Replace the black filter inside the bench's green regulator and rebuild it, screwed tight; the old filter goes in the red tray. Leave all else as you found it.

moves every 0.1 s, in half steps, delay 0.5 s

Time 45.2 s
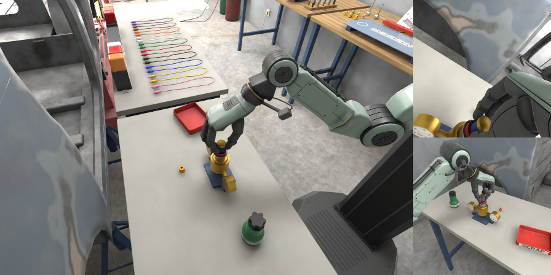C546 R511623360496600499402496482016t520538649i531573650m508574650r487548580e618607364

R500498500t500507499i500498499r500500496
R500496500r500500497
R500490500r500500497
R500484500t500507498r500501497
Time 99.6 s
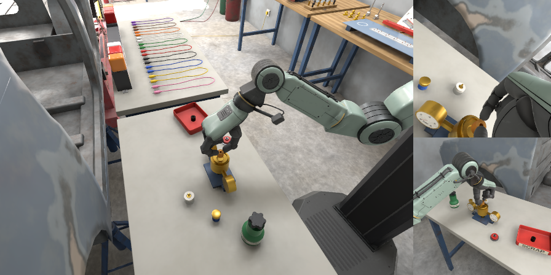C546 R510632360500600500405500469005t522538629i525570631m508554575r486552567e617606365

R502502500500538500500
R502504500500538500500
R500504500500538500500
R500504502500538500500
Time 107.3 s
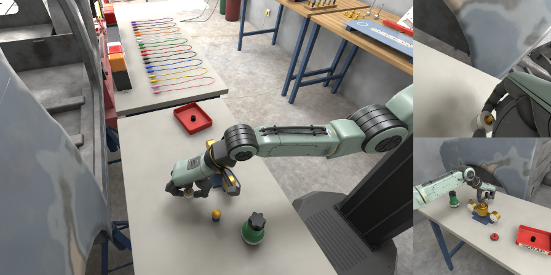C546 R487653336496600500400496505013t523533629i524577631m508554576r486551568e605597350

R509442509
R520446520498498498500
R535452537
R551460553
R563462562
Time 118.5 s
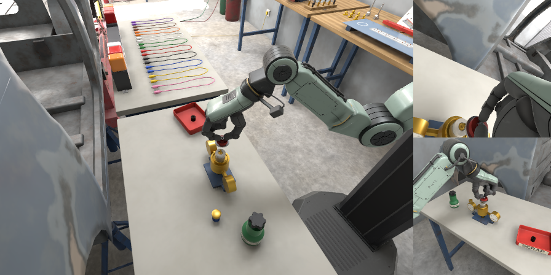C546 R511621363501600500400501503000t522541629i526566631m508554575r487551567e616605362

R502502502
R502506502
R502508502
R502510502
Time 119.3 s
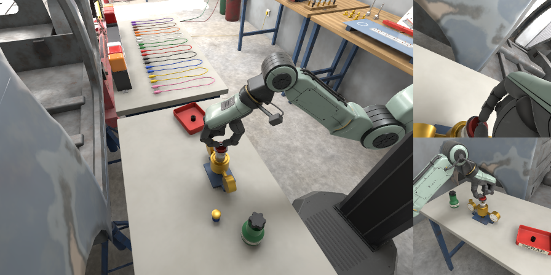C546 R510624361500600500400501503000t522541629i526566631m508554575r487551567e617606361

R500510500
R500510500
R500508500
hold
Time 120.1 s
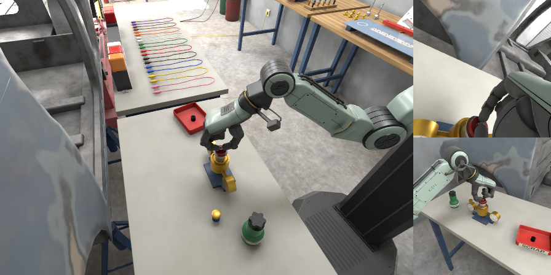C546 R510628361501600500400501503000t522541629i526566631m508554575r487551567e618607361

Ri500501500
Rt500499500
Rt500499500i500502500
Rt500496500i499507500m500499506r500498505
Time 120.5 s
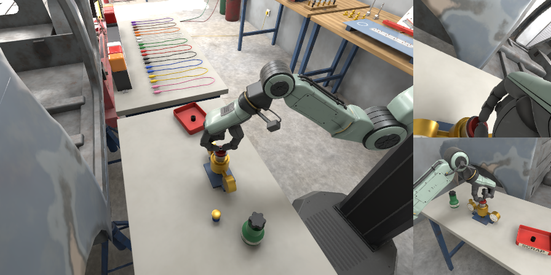C546 R510628361500600500400500503000t522541629i526566631m508554575r487551567e618607361

Rt500494500i499509500m500497509r500497508
Rt500496500i499507499m500499510r500498509
Rt500499500i499503499m500500507r500499507
Rt500502500m500501505
R500488500m500500503r500500502
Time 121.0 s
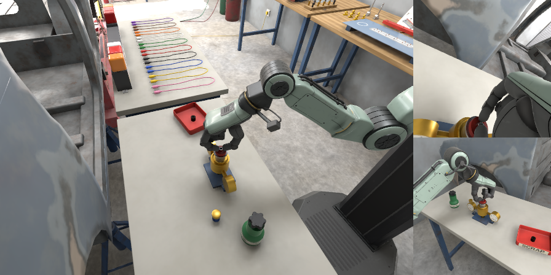C546 R510628361500600500400500503002t523540629i526567631m508554575r487551567e618607361

R500470500r500500501
R500458500m500500501r500500501
R500460500
R500472500
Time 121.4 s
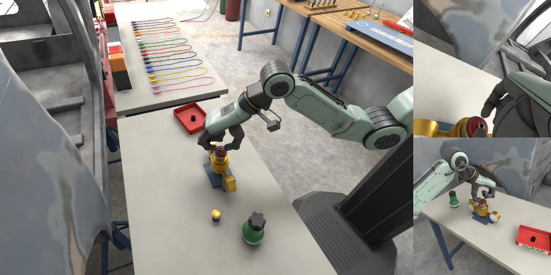C546 R510628361500600500400500503009t522536629i524576630m508553587r487548578e618607361

R500488500500500500500
hold
hold
hold
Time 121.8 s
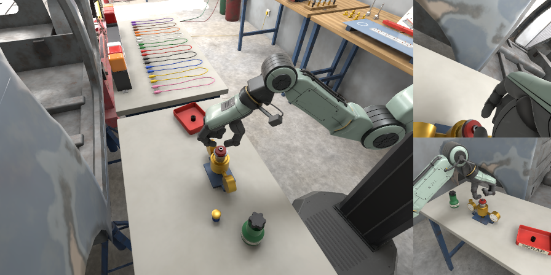C546 R510621361500600500400500503008t522537629i524576630m508552589r487548579e616605361

Rt500496505i499504506m500500505
Rt500483515i499519517m499502522
Rt499466520i502537519m498526549
Rt501458513i506540511m500564553
Rt499468503i506528501m501567534
Rt498483498i506511499m502541510
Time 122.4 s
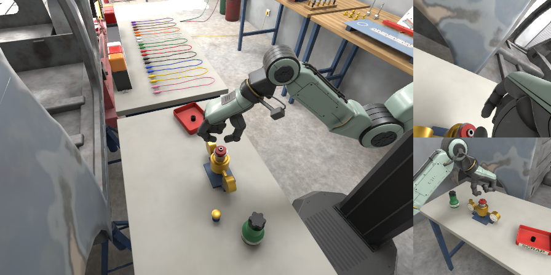C546 R510619361500600500400500503008t522537629i524576631m508553590r487548580e615605361

Rt497493498i503504499m501519500
hold
Rt499499500
hold
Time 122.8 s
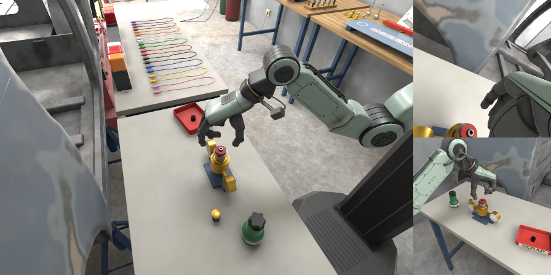C546 R510619361500600500400500503089t522498650i527618651m506594647r487548580e615605361

hold
hold
R500510476500498502500t500502501i500496501m500498500
R501520450t500505501i500493501m500495500
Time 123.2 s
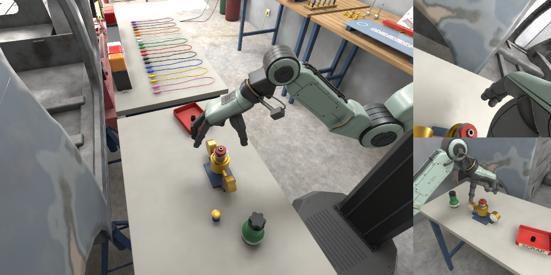C546 R510619361500600500400500503115t520487647i531625649m508625650r487548580e615605361

R501530424502496502500t500508501i500490500m500492500
R498536407502494502500t500509501i500490500m500490500
R497542401500494502500t500510500i500490500m500489500
R497544403500496504500t500510500i500490500m500489500
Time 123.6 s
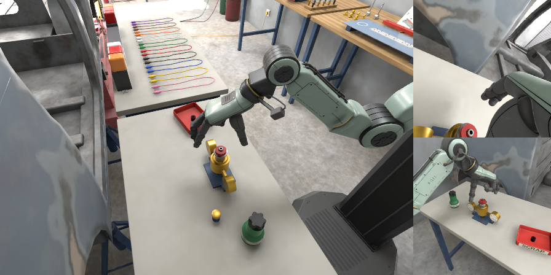C546 R510619360500600500400500503115t519487647i531625649m508626650r487548580e616605361

R500554414500496504500t500510500i500489500m500489500
R500560430500496504500t500510500i500489500m500489500
R500552452t500511500i500489500m500489500
R501538472498498502500t500510500i500490500m500489500
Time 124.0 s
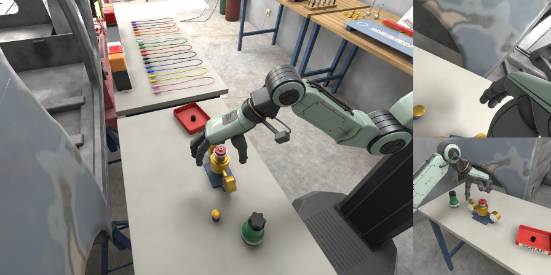C546 R510626343499600500400499500098t520497649i530612650m508616650r487548580e618607353

R499520488498498502500t500510500i500490500m500489500
Rt500510500i500495500m500489500
Rt500509500i500494500m500495500
Rt500508500i500495500m500495500
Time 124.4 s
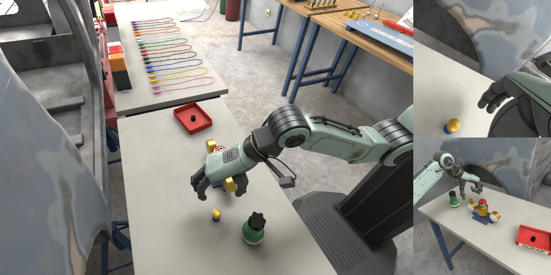C546 R510638325496600501400496497071t520509649i530598650m508602650r487548580e622608348

Rt500501499i500496499m500498499
Rt500505499i500495499m500494499r500500498
R500502500t500502500i501500500m500498500r500500501
R495510491t500502500i500499500m501500500r500501500
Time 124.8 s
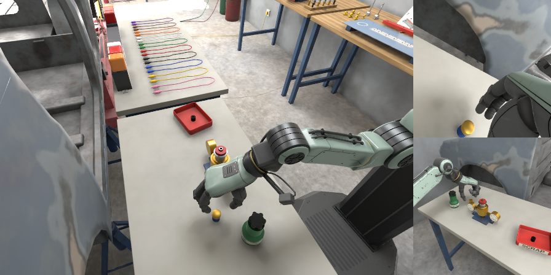C546 R509642323496600500400496496047t519522649i530588650m508588650r487548580e623608348

R491522485t500506499i500498500m500498500r500500498
R491530487t500500501i500501500m500501500r500499500
R496534496t500499500r500499501
R498532500r500500502
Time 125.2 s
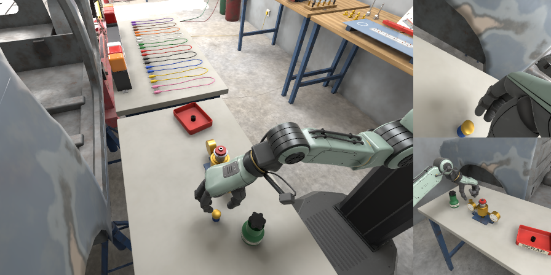C546 R509642323495600500400495496036t520528648i530582649m508583649r487548579e623609348

R500530500t500499500
R500524500
R502518500
R502510500
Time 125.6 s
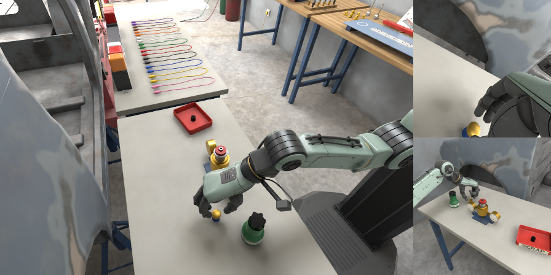C546 R508647320496600500400496496033t520530649i531582650m508583649r487548579e622608347

hold
hold
Rt500502500i500499500m500499500
Rt500505500i500496500m500496500
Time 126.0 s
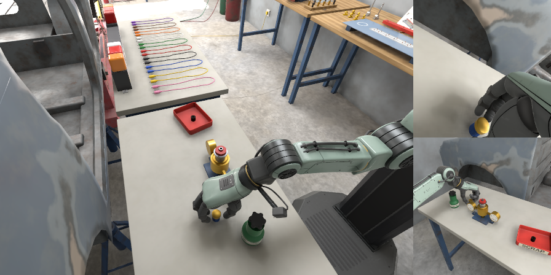C546 R508653320496600500400496496036t519529649i531583650m508584649r487548580e623608347

Rt500505500
Rt500505500i500496500m500496500
Rt500504500i500496500m500496500
Rt500504500i500496500m500496500
Rt500504500i500496500m500496500
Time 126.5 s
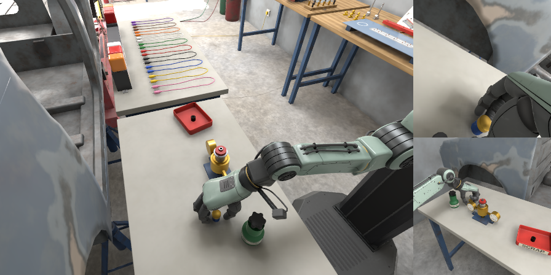C546 R508654320496600500400496496034t519530649i531583650m508583649r487548580e623609347

Rt500504500i500496500m500496500
Rt500504500i500496500m500496500
Rt500499500i500495500m501500500
Rt500502499i500499500m500499500
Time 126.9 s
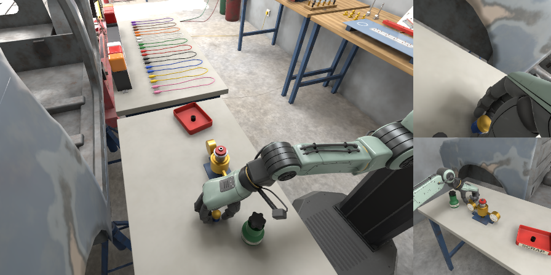C546 R508654320496600500400496496023t520536649i531578650m508578650r487548580e623609347

Rt500507498i499499499m500498499r500500498
Rt501511497i499498499m499496498r500500496
Rt501508498i499498499m500497499
Ri499497499r500500496
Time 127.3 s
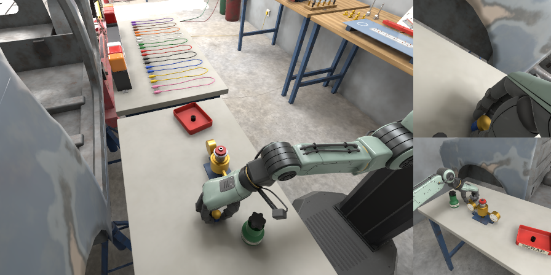C546 R508654320495600500400495496016t520539649i531573650m508574650r487548580e623609347

R500498500r500500497
R498496500r500500497
R498490500t500507498i500496499r500501497
R500482500
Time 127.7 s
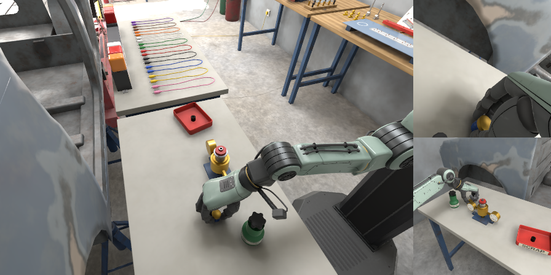C546 R508654320496600500400496496015t520540648i531573650m508574650r487548578e623609347

R502472500m500496498r500501497
R500468500
R500480500t500508498r500501497
R500492500t500509498i499496499
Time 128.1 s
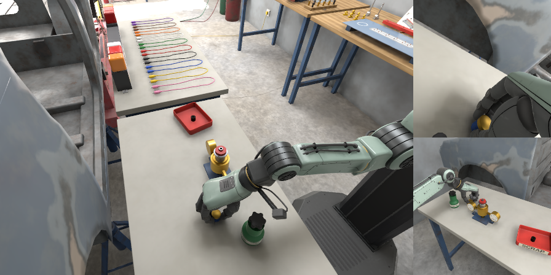C546 R508654320496600500400496496015t520540648i530574650m508574650r487548574e623609347

Rm499495499r500501498
Rr500502499
hold
Rm500495498
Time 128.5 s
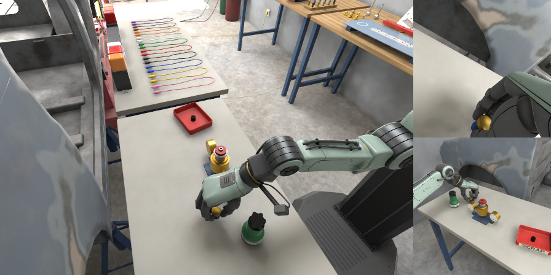C546 R508648320495600500400495496014t520540648i531573650m508574650r487550570e623608347

R500496500
R500478500
R500456502
R501442512
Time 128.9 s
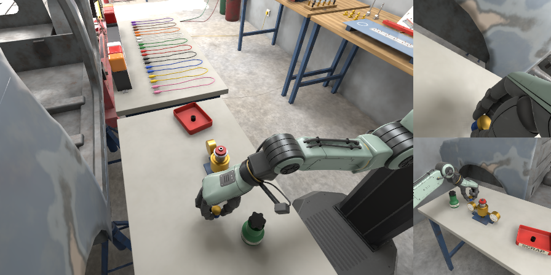C546 R508647320496600500400496496014t520540649i531573650m508574650r487552568e622608347

R504440524
R504444547
R506450567
R507450579
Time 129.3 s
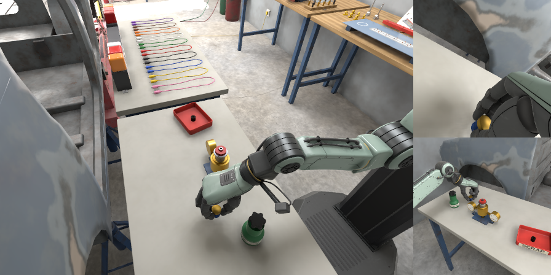C546 R508644320495600500400495496014t520540649i531573650m508574650r487552568e622608347

R508450583
R509450583
R507454581
R506468569
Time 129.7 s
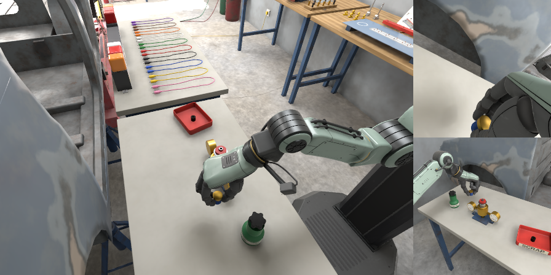C546 R508632328495600500400495496014t520540649i531573650m508574650r487552568e620607350

R505484559
R504498547
R503506534
R502508518
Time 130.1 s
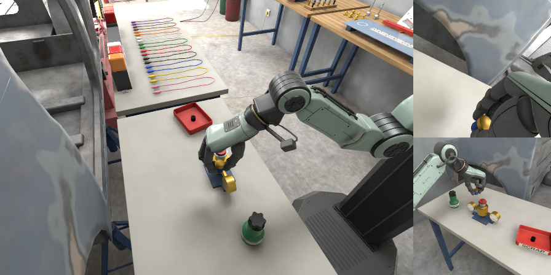C546 R510621346495600499400495496014t520540649i531573650m508574650r487552568e618606357

hold
R500500500
hold
hold
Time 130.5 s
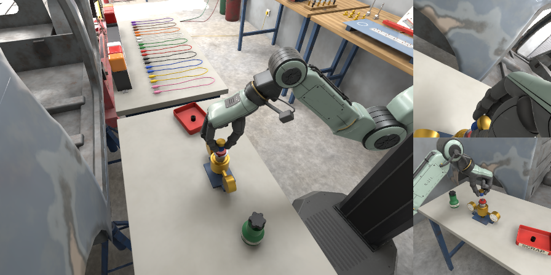C546 R511618358495600500400495496014t520540649i531573650m508574650r487552568e618606362

R502502500
R502506498
R502508498
R502510500
R500508500
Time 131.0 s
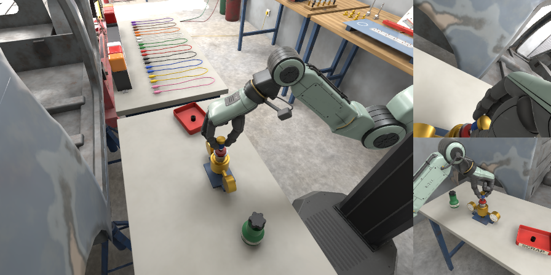C546 R511619360496600500400496496014t520540649i531573650m508574650r487552568e618606362

R500508500
R500508500
R500508500
hold
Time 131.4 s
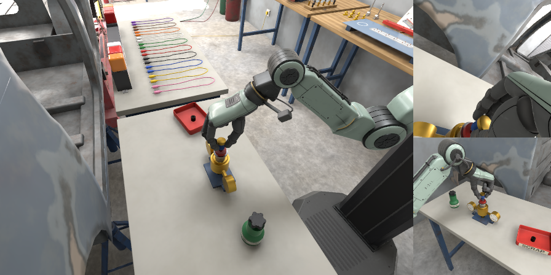C546 R512621360496600500400496496014t520540649i531573650m508574650r487552568e619607362

hold
hold
Rt500504499i500498499m500498499
Rt500501500i500499500m500499500
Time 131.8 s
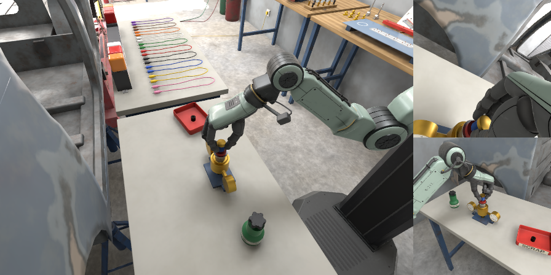C546 R512623360496600500400496496014t520540649i531573650m508574650r487552568e620607362

Rt500499500i500501500m500501500
hold
Rt500499500i500502500m500501500
Rt500499500m500501500
Rt500495500i500505500m500505500r500500501
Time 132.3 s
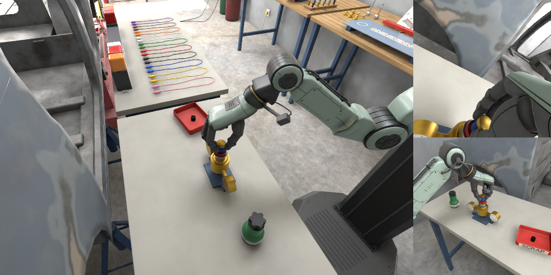C546 R512623360496600500400496496015t520540649i531573650m508574650r487552568e620607362

Rt500492500i500507500m500508500r500498505
Rm500506500r500499506
Rr500499506
Rr500499506
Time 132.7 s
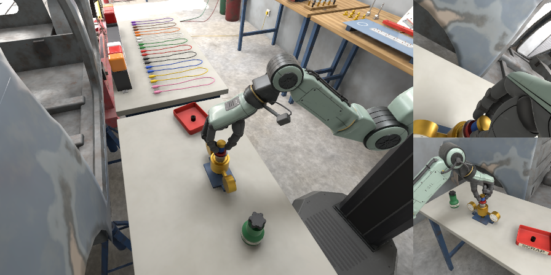C546 R512623360496600500400496496018t519538649i531575650m508575650r487552568e620607362

Rr500498505
R500488500r500498504
R500468500
R500454498t500497500i500503500m500502500
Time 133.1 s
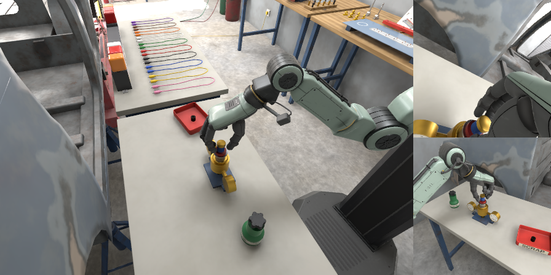C546 R512623360496600500400496496032t519531649i531582650m508583650r487551573e620607362

R502454498t500494500i500506500m500506500
R505466488500498498500t500491500i500509500m500509500
R511488473t500489500i500510500m500511500
R520506452500496498500i500508500
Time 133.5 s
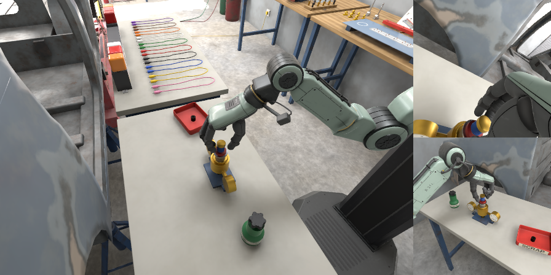C546 R512622360496600500400496496033t519530649i531582650m508583650r487549579e619607362

R530518430500496498500
R536522413500494498500
R541524405500494498500
R541522405500494498500
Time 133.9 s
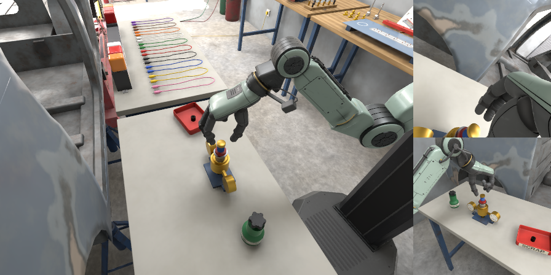C546 R512612358496600500400496495048t519523649i531590650m508590650r487548579e616605361

R541524405500494496500
R539524407500494496500
R536524411
R531518424498496498500
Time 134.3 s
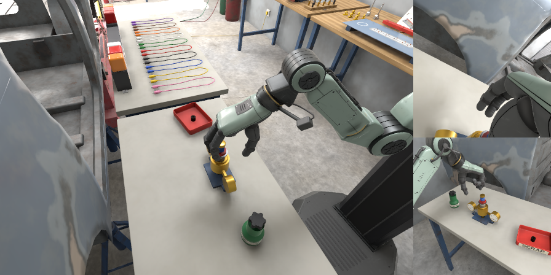C546 R519616342497600500400497492060t519517649i531596650m508596650r487548579e622609354

R523514446498496498500
R513508471
R505502488
hold
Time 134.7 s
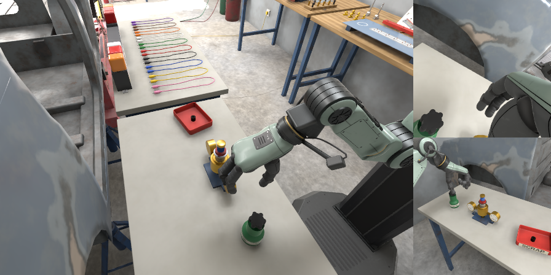C546 R528622321499600501401499488060t519517649i531596650m508596650r487548579e629611347

R500500500500498500500
hold
hold
R497512492
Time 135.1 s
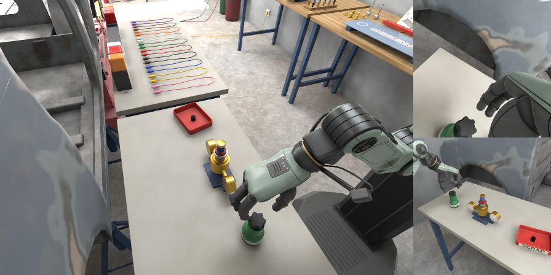C546 R533624311500600500401500486060t519517649i531596650m508596650r487548579e631612344

R493524485
R495532489
R498536496
R500540500
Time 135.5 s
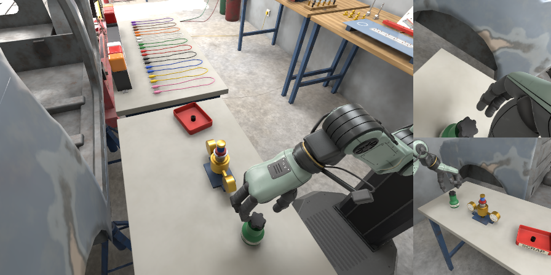C546 R533624311500600500401500485060t519517649i531596650m508596650r487548579e631612344

R500540500
R500538500
R500532500
R502526500
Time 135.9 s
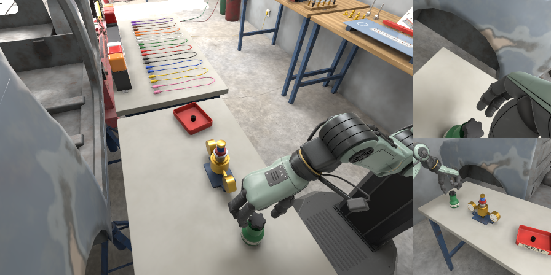C546 R532630309500600500401500485060t519517649i531596650m508596650r487548579e632613344

R502520500
R500512500
hold
hold
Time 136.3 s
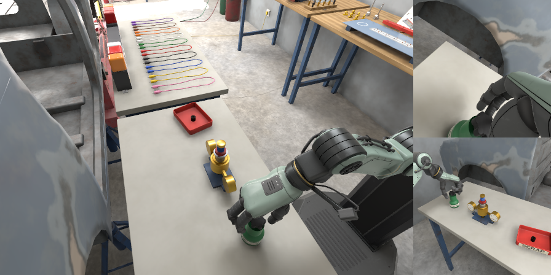C546 R532638309500600500401500485060t519517649i531596650m508596650r487548579e635614346

Rt500505500i500498500m500498500
Rt500508500i500495500m500494500
Ri500495500
Rt500505500i500495500m500494500
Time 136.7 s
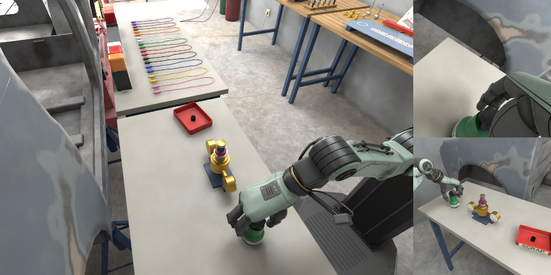C546 R532642309500600500401500485060t519517649i531596650m508596650r487548579e636614346

Rt500504500i500495500m500494500
Rt500504500i500495500m500494500
Rt500504500i500495500m500494500
Rt500505500i500495500m500494500
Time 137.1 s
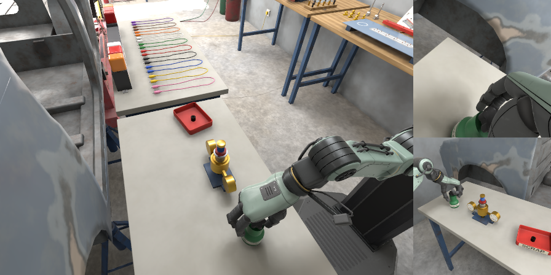C546 R532642309500600500401500485049t519523649i531592650m508591650r487548579e636614346

Rt500500499i500494500m500498500
Ri500494500m500500499
Ri500494500m500500499
Rt501512498i499497499m500494498r500500499
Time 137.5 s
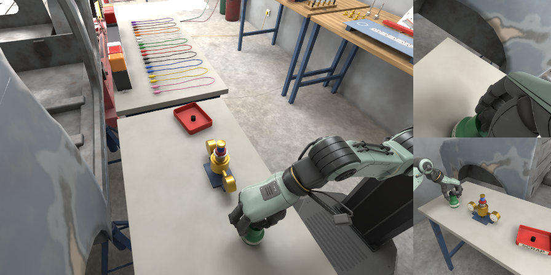C546 R532642309500600500401500485039t519527649i531586650m508584650r487548579e636614346

Rt502521496i499495498m500490497r500500496
Rt501515498i499498499m500494499
Rt501516497i499494498m500493498r500500496
R500498500t501517496i499492498m500491497r500500497
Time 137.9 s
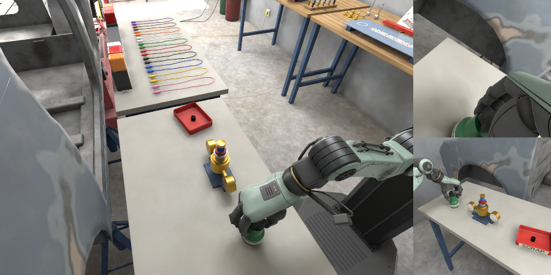C546 R532642309500600500401500485037t519526648i531580650m508583650r487548579e636614346

R500496500t501518496m500490497r500500497
R500490500r500501497
R500482500r500501497
R500472500r500501497
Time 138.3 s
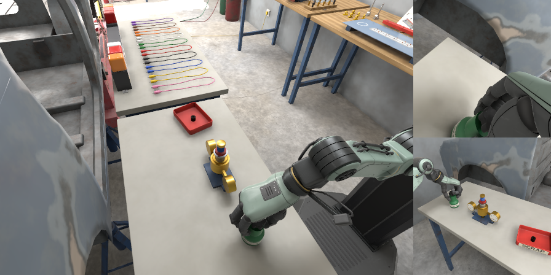C546 R532642309500600500401500485034t520529649i531581650m508582650r487548575e636614346

R500468500
R500478500t502521495i498491498m499489496r500501498
R500492500t502523494i498490497m499487495r500501498
Rt502526493i498488497m499486495r500501498
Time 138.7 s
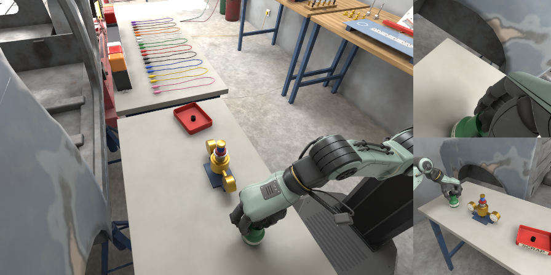C546 R532640309500600500401500485033t519529649i531581650m508582650r487549571e636614346

Rr500501499
R500494500
R500476502500494500500
R497458506500488500500
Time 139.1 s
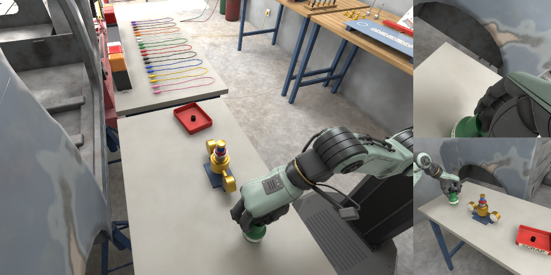C546 R532635309500600500401500485033t519529649i531581650m508582650r487550568e634613345

R492452523500484500500
R484454543500482500500
R476450562500478500500
R469444576500472498500
